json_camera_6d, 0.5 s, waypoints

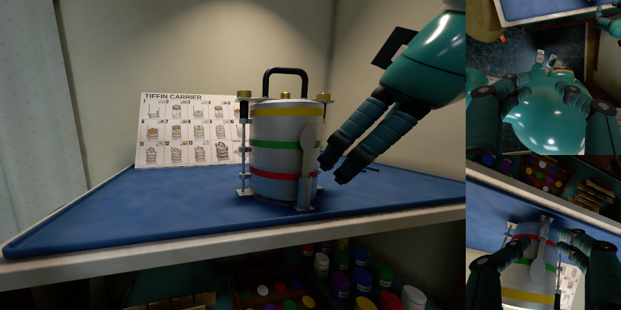R 149 8 218, -17 69 70, -82 29 -49, 34, tips 0 -26 145, 12 25 146, -12 25 147. L -80 -254 -4, 1 98 18, 100 -1 0, 32, tips 0 25 145, 12 -24 147, -12 -24 147. Base. Head 16 11. Camera 153, 0 -98 -18
{"right": {"position": [0.149, 0.008, 0.218], "rotation": [0.539, 0.661, -0.522, -0.824, 0.285, -0.490], "gripper": 0.034, "thumb": [0.000, -0.026, 0.145], "index": [0.012, 0.025, 0.146], "middle": [-0.012, 0.025, 0.147]}, "left": {"position": [-0.080, -0.254, -0.004], "rotation": [0.003, -0.184, 0.983, 1.000, -0.005, -0.004], "gripper": 0.032, "thumb": [0.000, 0.025, 0.145], "index": [0.012, -0.024, 0.147], "middle": [-0.012, -0.024, 0.147]}, "base": [0.000, 0.000, 0.000], "head": [0.287, 0.184]}

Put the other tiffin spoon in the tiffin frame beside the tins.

{"right": {"position": [0.170, 0.022, 0.202], "rotation": [0.540, 0.659, -0.524, -0.823, 0.284, -0.491], "gripper": 0.056, "thumb": [0.000, -0.037, 0.145], "index": [0.012, 0.036, 0.147], "middle": [-0.012, 0.036, 0.147]}, "left": {"position": [-0.080, -0.254, -0.004], "rotation": [0.003, -0.184, 0.983, 1.000, -0.005, -0.004], "gripper": 0.032, "thumb": [0.000, 0.025, 0.145], "index": [0.012, -0.025, 0.147], "middle": [-0.012, -0.024, 0.147]}, "base": [0.000, 0.000, 0.000], "head": [0.286, 0.183]}
